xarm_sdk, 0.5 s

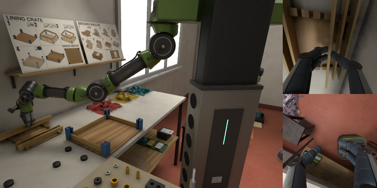R 356 -452 128, 3 0 -100, -100 -2 -3, 44, tips 0 -31 146, 12 30 146, -12 30 146. L 216 935 64, 6 7 -100, 62 78 9, 1, tips 0 8 144, 12 -10 146, -12 -10 146. Base. Camera -772 428 553, 94 -13 -31, -13 -99 2
right.set_servo_cartesian([355.8, -452.3, 128.4, -178.1, 0.1, -88.7])
right.set_gripper_position(294)
right.move_thumb(0.0, -30.9, 145.6)
right.move_index(11.5, 29.8, 146.4)
right.move_middle(-11.5, 29.8, 146.4)
left.set_servo_cartesian([215.8, 935.2, 64.0, 175.0, 0.2, 141.5])
left.set_gripper_position(10)
left.move_thumb(0.0, 8.4, 143.7)
left.move_index(11.5, -10.1, 146.3)
left.move_middle(-11.5, -10.1, 145.8)
base.move(0.0, 0.0, 0.0)

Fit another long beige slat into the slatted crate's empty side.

right.set_gripper_position(297)
right.move_thumb(0.0, -31.1, 145.9)
right.move_index(11.5, 30.4, 146.9)
right.move_middle(-11.5, 30.4, 146.9)
left.set_servo_cartesian([179.6, 866.6, 126.9, 176.0, -0.2, 141.5])
left.set_gripper_position(0)
left.move_thumb(0.0, -16.5, 128.2)
left.move_index(11.5, 13.7, 134.3)
left.move_middle(-11.5, 11.1, 134.8)
base.move(-0.1, 0.1, 0.0)
